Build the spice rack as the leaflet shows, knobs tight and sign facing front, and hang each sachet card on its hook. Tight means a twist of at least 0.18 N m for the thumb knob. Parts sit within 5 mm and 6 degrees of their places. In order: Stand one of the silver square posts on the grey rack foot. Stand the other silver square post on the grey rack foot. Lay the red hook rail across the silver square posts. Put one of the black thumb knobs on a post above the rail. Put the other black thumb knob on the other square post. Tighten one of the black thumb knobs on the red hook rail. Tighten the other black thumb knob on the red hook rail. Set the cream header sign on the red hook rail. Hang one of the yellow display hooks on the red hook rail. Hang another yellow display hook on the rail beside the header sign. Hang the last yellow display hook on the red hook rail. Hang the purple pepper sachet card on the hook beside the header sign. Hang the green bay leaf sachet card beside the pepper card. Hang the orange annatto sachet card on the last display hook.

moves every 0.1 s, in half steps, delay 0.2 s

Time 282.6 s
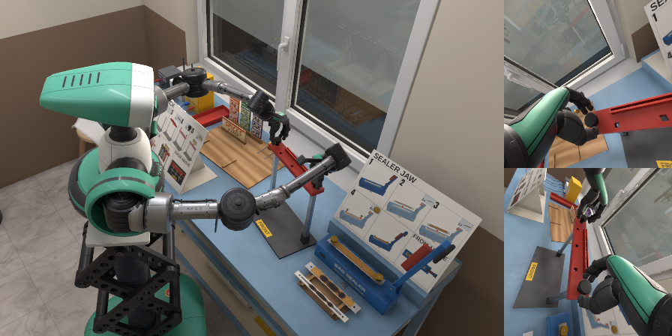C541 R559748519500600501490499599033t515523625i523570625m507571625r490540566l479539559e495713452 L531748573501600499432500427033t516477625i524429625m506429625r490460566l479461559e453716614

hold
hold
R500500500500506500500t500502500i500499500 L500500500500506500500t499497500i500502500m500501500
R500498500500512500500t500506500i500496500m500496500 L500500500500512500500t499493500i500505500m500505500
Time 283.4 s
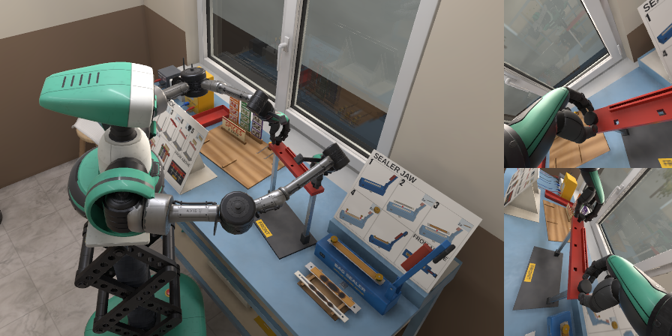C541 R559747519500600500500500600026t515527625i523567625m507567625r490540566l479539559e495714447 L531748573500600500424500435025t515473625i524433626m506433626r490460566l479461560e451716615

R498500500500606500500t502507498i500498499m500498499r500501499 L498498502500604500500t501485495i499507498m500506497r500500497l500500497
R496496500502606498500t502515497i499495499m500496498r500500497l500501498 L498498502500608498500t501480494i498509497m500508497l501500497
R496498502502606500500t503519495i499491498m499493497l501500497e497492482 L500498502498610498500r500500497
R500498502502610500500t503517496i499490498r500500497l501500497 L500496500498612498500i499510497m499509497r500500497l501499498
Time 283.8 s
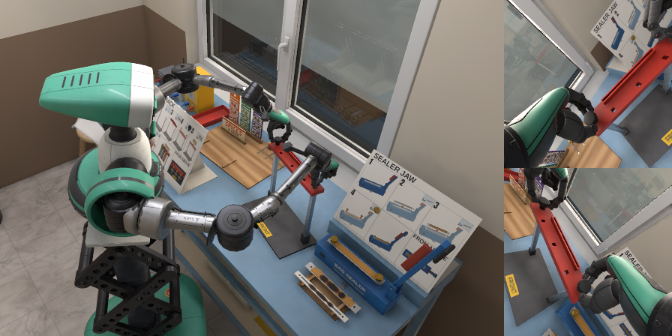C541 R559748518500600499561501579023t514528624i524568625m507565625r490540565l479539559e494712433 L531749573499600501400499494022t516471625i524433626m507434625r490460564l479461557e440717622

R500498504502612500500i499489497r500500497l501501498 L502496500498612498500t500482494l501500498
R500498502500612500500r500500497l501500498 L502496500496612498500r500500497l500500498
R500498502498614500500r500500497l500500498 L502496500496614498500m500508497r500500497l500500498e547508474
R500498502498616500500r500500497l500500498e503476602 L500496498498616498500
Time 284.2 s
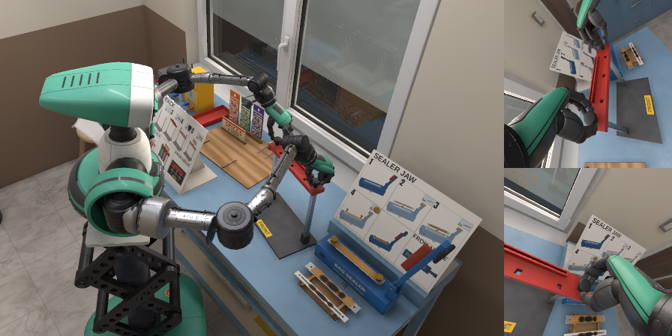C541 R559748519500600501599500514021t513530624i524567625m506565624r490540562l479540555e495710438 L531749573500600501424499566022t516471625i524434625m506434625r490460561l479460555e440719622

R500498502498616500500 L500496498498616498500r500499497l500499498
R500498500498614502500t505516495r500501497l500501498e484482633 L500496498498614500500
R496498498498594502500 L500496498498594500500
R496498498498554500500 L500494496500552500500t499482495r499499499l500499499
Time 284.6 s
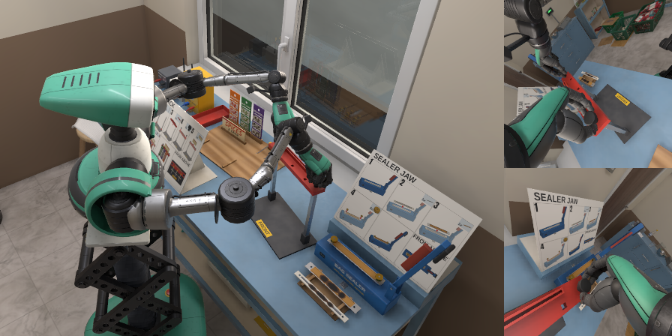C541 R560748519500600501579500439021t513530624i524567625m506564624r490540559l479540553e494707460 L531749573501600500494500600022t516471624i525434625m506434625r490459557l479460552e454719613

Ri498490497r500501499l500501499
hold
Rt504513497i498491498m500496499r500501499l500501499 L498496498i498509498r500498499l500499499
Rt504510497i498492498m501498499r500501499
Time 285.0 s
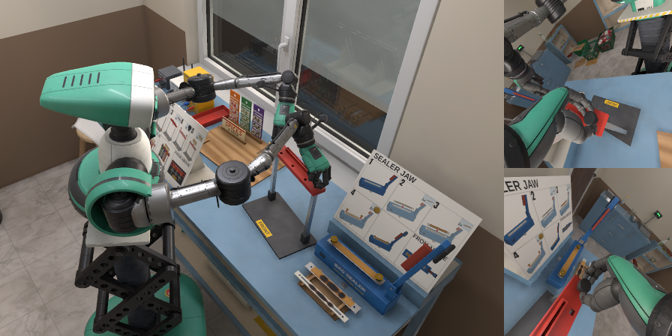C541 R559748519501600500563500422021t514530624i524567625m506564624r490541557l478541552e492706469 L531749573501600500517500599022t515471625i525434625m506434625r490459557l478459552e459718608

Rt503508498i499493498 Lt500485496i498507499m500507498
R498498500500494500500t501503499i500497499m500499499 L500498500500496500500t500494499i500503499m500503499r500501500l500501500
R498498500500484500500t499500500i501500500m499500500r500499501 L500498500500486500500t500501500i501500500m500499500l500501501
R500498500500450500500t499499500i500501500m499501500 L498498500500448502500t500501500i501499500
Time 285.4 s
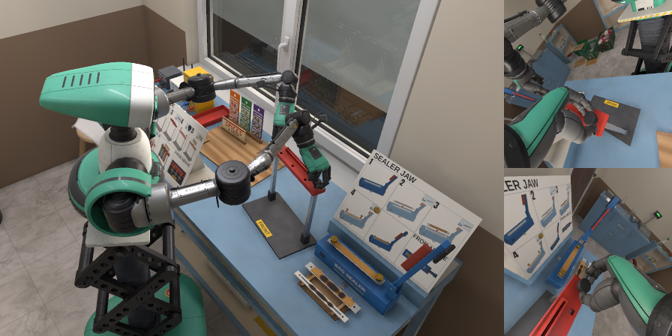C541 R559748519501600500564500423022t515529624i524568625m506565624r490542556l478542551e492706469 L531749573501600500516500599023t515471625i524434626m506434626r490457556l478458551e459718608

R502498500500410500500t499499500i500502500m500502500 L498498500500408502500t500501500i500498500m500498500e427506563
R500500498500386500500t500498500i500502500m500503500 L498498502500386500500t501502500i500497500m500498500
R498498498500382500500t500497500i500503500m500504500e502506380 L498500500500382500500t501505500i500495500m500495500r500500501l501500501
R500498498502384500500i500501500 L498500500500382500500i499497500r500501502l500500503
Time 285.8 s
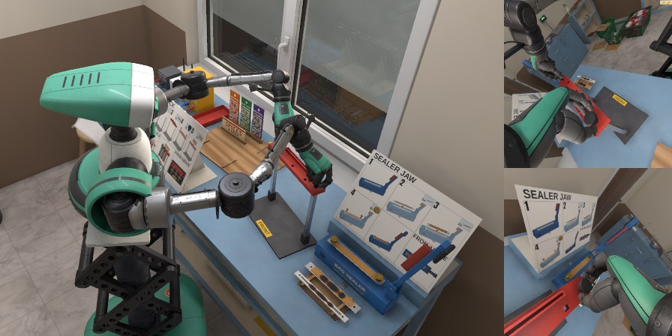C541 R559748519500600500594500466027t514527624i524570626m506567625r490541557l478542551e495707451 L531748573500600501464499593027t514474625i525432626m506431626r490458556l478459552e448719617

R500498498502384500500t500497500r500500502l500499501 L500502500500384500500m500499500r500501506l501502505
R502502498502386500500r500499504l500499503 L500502500500386498500t500500499r500501504l500501503
R502500498502390500500i499500500m501500501 L500500498500388498500l501502505
R502500498502392500500m501501501r500500506l501499506 L500500500500390500500r500500502l501501503
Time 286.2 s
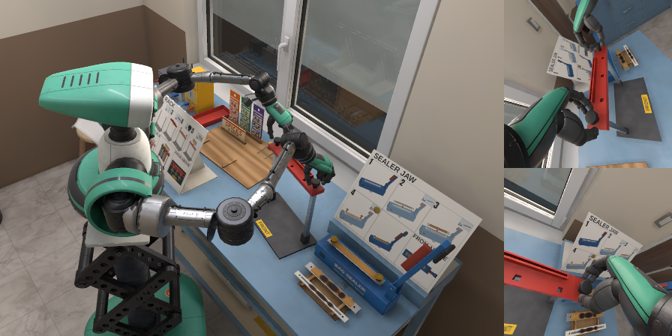C541 R559748519500600499585500553032t514524624i524571626m505570625r490540560l478541553e494711434 L531748573500600500404500529034t515477625i524429626m506429626r490460561l478460556e438717624

R502500498502392500500t501499500r500501504 L500500500500392500500
R502500500502394500500r500501503l500500503 L502500500502394500500r500500502l500500501e555490469
R500500502502402502500r500500502l500500502 L500500500502402500500r500500502l500500501
R500500502500410500500 L500500500502408502500r500500502
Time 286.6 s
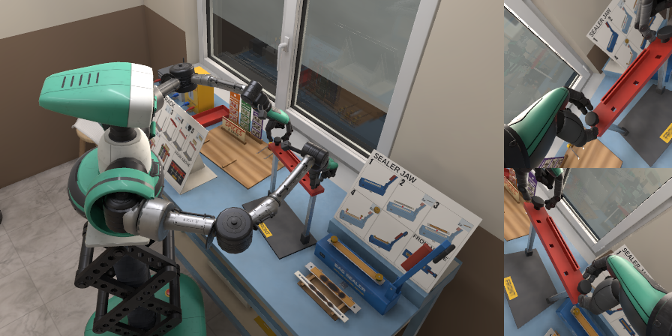C541 R559747518501600500535500594033t515523624i523571626m506571626r490541564l479540558e495716437 L531748573500600499406500465033t515477624i524429626m506429626r490460563l479461559e444716620

R498500502500436500500 L498500500502434502500r500500502
R498500502500468500500 Lr500500502
R498500500500492500500l500499501
hold
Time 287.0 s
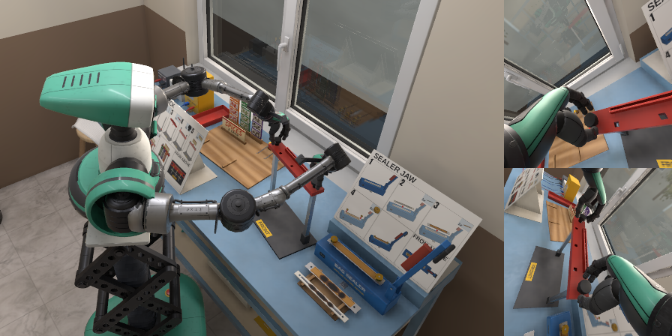C541 R559748519500600500490500599034t515523624i523571626m506571626r490540565l478540559e495713452 L531748573501600499432500427033t515477624i524429626m506429626r490460565l479461560e453715614

hold
L500500500
R500500500500502500500t500504500i500495500m500495500 Lt500497501i500506500m500505500
R500498500500508500500t500505500m500494500 L500500502500506500500m500506500
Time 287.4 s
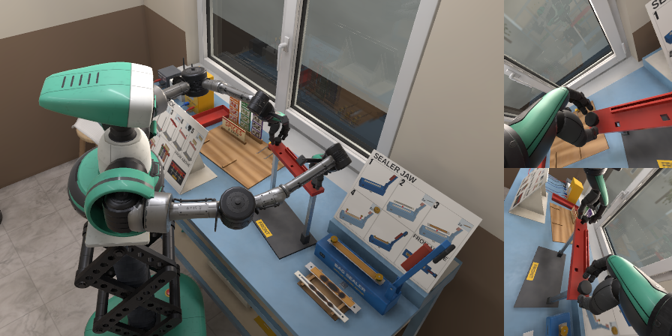C541 R559748519500600500489500599034t515523624i523571626m506571626r490540566l478539560e495713452 L531748572500600500431500427033t515477624i524429626m506429626r490460566l479461560e453715613

R500498498500514500500i500494500 L500500500500512500500t500496500i500506499
R500498498500516500500t500504500i500494500m500494500 L500500500500516500500t500494500i500507500m500506500
R500500498500528500500t500499500i500494500m500499500e500504458 L498500500500530500500t500499500i500501500m500506500
R500500500500562500500t501506499i500497499m500497499l501500499 L500500500500564500500t500497499m500502499
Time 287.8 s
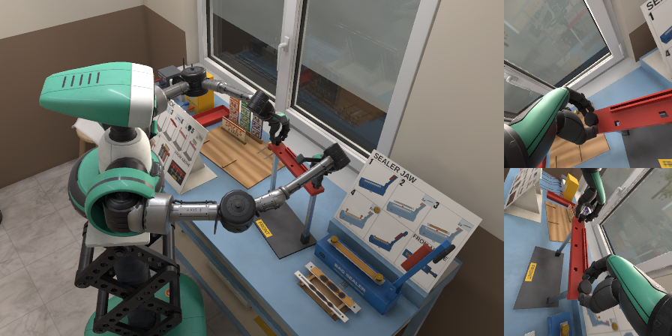C541 R559747519500600500497500600025t515526625i524566626m506566626r490540566l478539560e495715449 L531748573500600500427500432025t515475625i524434626m506435626r490460566l479461560e452715614

R500500500500594500500t502513497i499496498m500495497r500500498l501501498 L500500500500594500500t500489497i499503498m500503498r500500499l500500499e434500545
R498498500500606500500t503520494i499494497m499492496r500500497l501501497 L498498500500606498500t500482495i499507497m500504497r500500497l501500497
R498498500502608500500t503518495 L498498500498608498500t500481494i499510497m500506497
R498498502502608500500t503518495i499491498m499491497r500500497l500500497e497490488 L500498500498610498500t500482495m500507497r500500497
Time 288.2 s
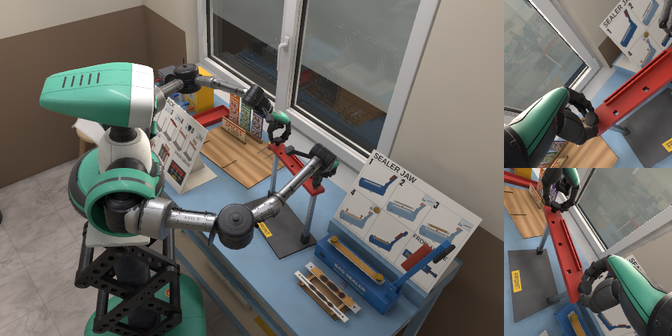C541 R559748518500600499550501586023t514527624i524565625m506565625r491540564l479540558e494714435 L531749573499600501402500481023t516473624i524434625m506437625r490460565l479461559e442716621

R500498502500610500500m500491497r500500497 L500496502498610498500r500500497l501499497
R500498502500612500500l500500498 L500496502498612498500i498510497
R500498500500614500500i498491497r499500497l501501498 L502496500498612498500r500500497
R500498502500614500500e506478586 L502496498496614500500r500500497l500500498
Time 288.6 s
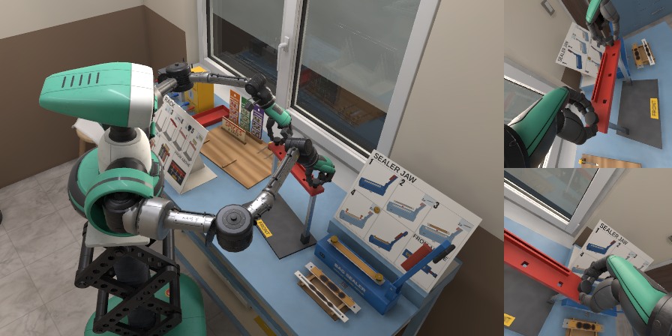C541 R559748519500600501596500528022t515528624i524564626m506564625r491540561l479540555e494711436 L531749573500600501416499555022t516472624i524435625m506437625r490460561l479460555e438718623

R500498502498616502500r500501497l500501498e501472610 L500496498498616500500
R500498500498616502500 L500496498498616498500r500499497l500500498
R498498500498614502500r500501498l500500498 L500496498498612498500e583486432
R494498500498582500500 L498494498498582500500
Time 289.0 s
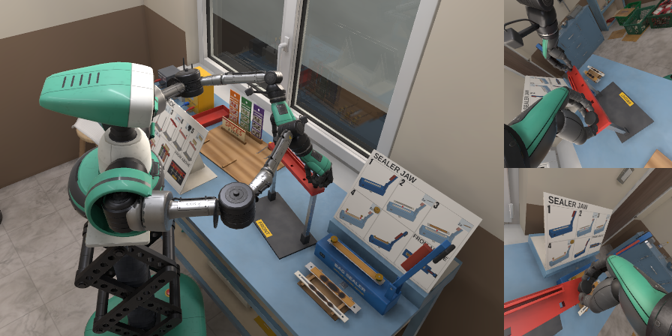C541 R560748519500600501587500451022t515527624i524564625m506564625r490541558l479541553e495707456 L531749573500600500481500598022t516472624i524435625m506437625r491460558l479460553e451720615

R492498500498540500500 L498494498500540500500r499499499l500499499
Rr499501499l500501499
R496498498
Lr500499499l500499499
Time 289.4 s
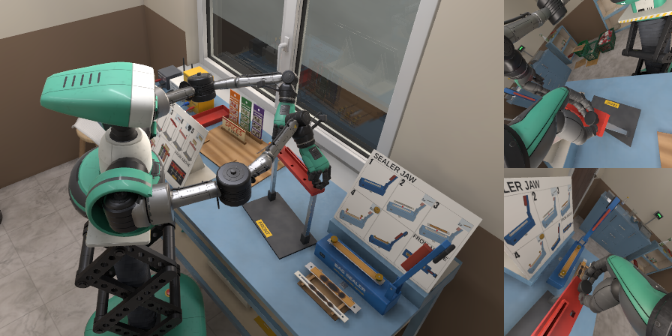C541 R560748519501600500563500422022t515527624i524564625m506564625r490541556l478541551e492707469 L531749573500600499517501598022t516472624i524435625m506437625r490459557l479459552e459718608

R498498500500498502500t502511497i499495498m500495498r500501500 L500498500502498500500t500490497i499506498m500505498
R498498500500492500500t500502500i500499500m500499500r501500500 L500498500502492500500t500498500i500501500m500501500r500500501l500501500
R500498500500472500500t500499500i500501500m500501500l500499500 L498498500500472500500t500501500i500499500m500499500r500501501l500501501
R502498500500434500500t500498500i500501500m500502500r500499500 L498498500500432502500t500501500i500498500m500498500
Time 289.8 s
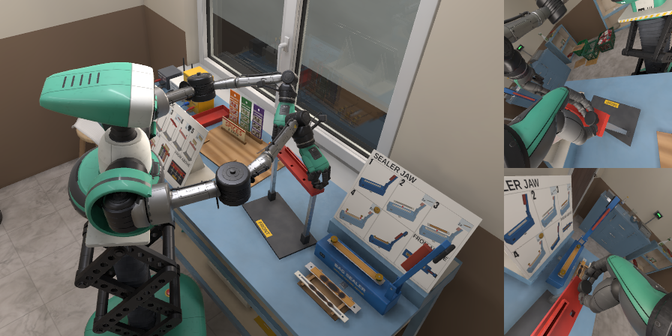C541 R559748519500600500565500424023t515527624i524565625m506565625r490542556l478542551e492707468 L531749573501600500515500599023t515473624i524434625m506437625r490458556l478459551e459717608

R500498498500400500500t499498500i500502500m500502500e517498383 L498498502500398502500t500501500i500498500m500498500
R498498498500384500500t499498500i500502500m500503500 L498498500500382500500t501502500i500497500m500497500
R498498496500380500500t499497500i500504500m500504500 L498500500500380500500t501504500i500497500m500496500
R498500498502382500500r500500501l501500501 L498500500500382500500t500503500e434484539
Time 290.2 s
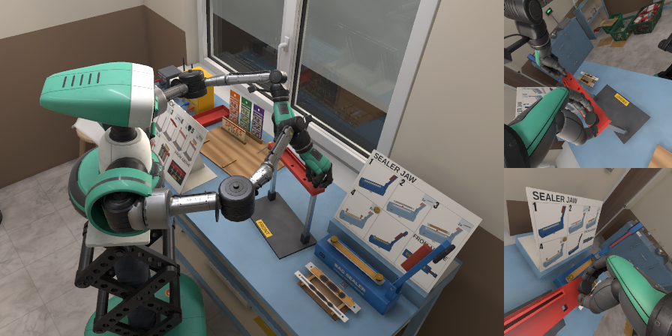C541 R559748519500600500597500474028t515524624i524567625m506567626r490541556l478541551e495707449 L531749573500600501456499590027t515475625i524432625m506434626r490459557l478460552e446719619

R500500498502386500500t500499500m500503500r500499504l501499503 L500500500500386500500m500497500r500500502l501500502
R502500498502388500500 L500500498500388498500t499500500r500502503l501502503
R502500498502390500500r500499506l500499505e497522476 L500502500500390498500r500501506l501501505
R502500500502392500500l500499504 L500500500500392498500r500500504l500501503
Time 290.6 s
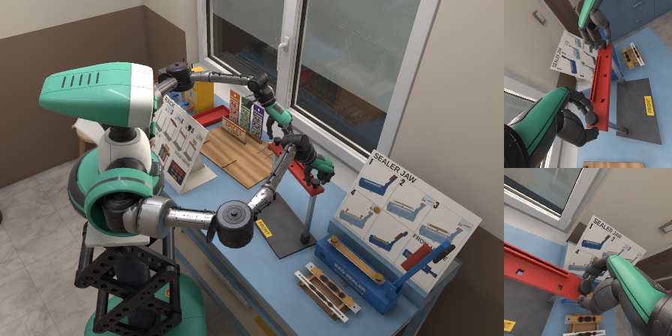C541 R559748519500600499586500552033t514522624i524570625m506571626r490540559l479540553e494712434 L531749573499600500405499531033t515478625i524429625m506430625r490459559l479460553e437716624

R502498500502392500500 L502500500500392500500r500500503l500500502
R500502500502398502500r500500502 L502498500502396500500r500500502l500500502e562490463
R500500502502406502500r500500502l501500502 L500500500502404502500r500500502
R500502502502418500500r500500502 L500500500502418502500r500500502
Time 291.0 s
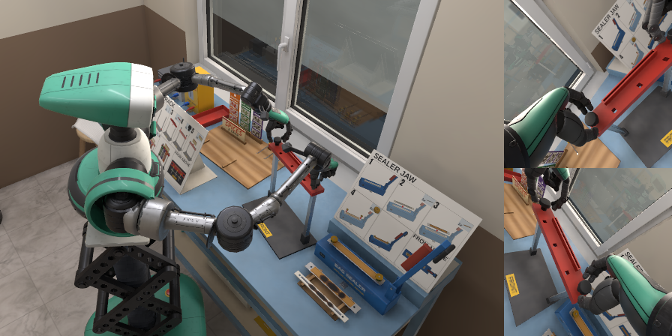C541 R559747519500600500528500596033t515522624i524570625m506571626r490540563l478539557e495715439 L531748573501600499409500458033t515478625i524429625m506430625r490460563l478461557e445715620

R498500502502448498500r500500502 L498500500502450502500r500500502l500500502
Rl500500501 L498500500502480502500
R498498498498496500500
R498498498
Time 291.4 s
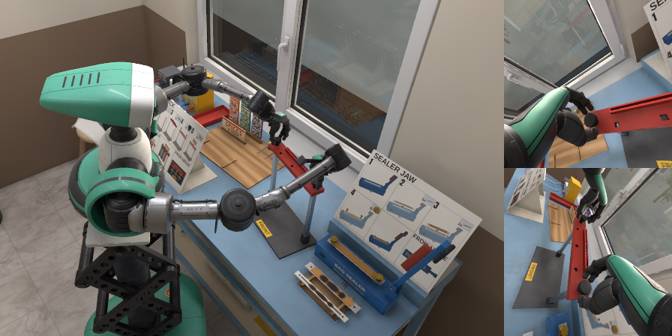C541 R559748519500600501490499599033t515522624i524570625m506571626r490540566l479539559e495714451 L531748573501600500432500427033t515478625i524429625m506430625r490460566l478461559e453714614

hold
R500500500500502500500t500504500i500496500m500496500 Lt500496500i500504500m500504500
R500500500500508500500t500506500i500495500m500494500 L500500502500506500500t500494500i500505500m500505500
R500500500500512500500i500495500 L500498500500512500500i500505500m500505500
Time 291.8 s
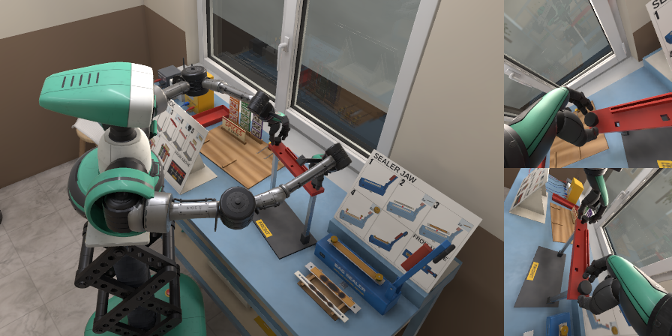C541 R559748519500600500490500599032t515523624i524570625m506571626r490540566l479539559e495713452 L531748573500600500432500427032t515477625i524430625m506430625r490460566l478461560e453714614

R500498500500514500500t500505500i500495500m500494500 L498498500500516500500t500495500i499505500m500505500
R500498500500524500500t501502500i499499500m500499500 L498500500500524500500t500499500i499501500m500501500
R500498498500556500500t502509498i499496499m500496498r500501499l500500499e497508430 L500500500500556500500t500492498i499504499m500503498r500500499l501500499
R500500498500590500500t503516496i499494498m500494497r500500497l501500497 L500500500500588500500t501485496i499506498m500505497r500500497l501500497
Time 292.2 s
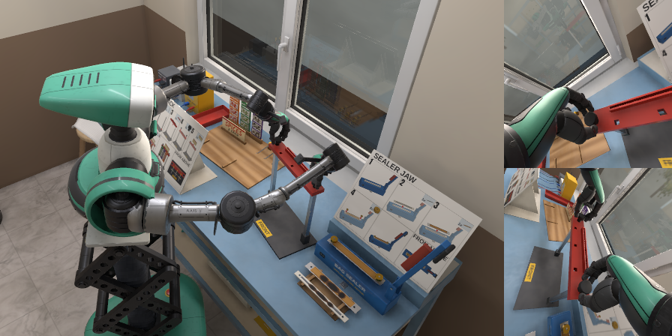C541 R559748519500600500501500600025t514526625i524565626m506566626r490540566l479539559e495715448 L531748573500600500424500435024t515474625i524434626m506435626r490460566l478461560e451715615

R498498498500606500500t503519494i499492497m500492496 L498500500500606500500t501481494i499508497m500508496e432500543
R498498502502606500500t502517495r500500497 L498498502498608498500m500508497r500500497
R498498502502608500500t502518495i498490498m500491497r500500497l501501497 L500498502498608498500t500483495i499509498m500509497r500500497l501499497
R500498502500610500500i498490498r500500497 L500498502498610498500t499483495
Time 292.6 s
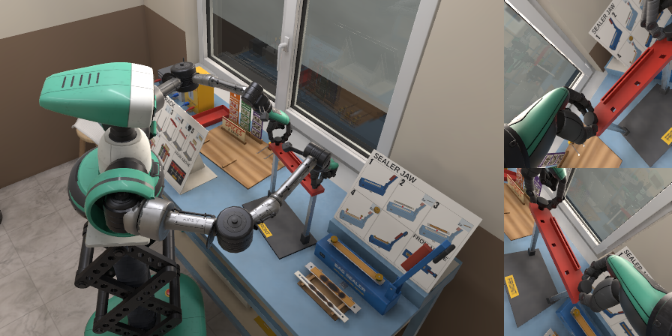C541 R559748518500600500563500578022t514528624i524565625m506565625r490540563l479539557e494714433 L531749572499600501400499496022t516472624i524434625m506435625r490460563l479461557e440715623

R500498502500612500500r500500497 L500496500498612498500r500500497
R500498502500612500500t503518495r500500497l500500498 L502496500498612498500r500500497l500500498
R500498502500614500500 L502496500498614498500
R500498500498616500500 L500496500498616500500r500499497l500500498e566504459
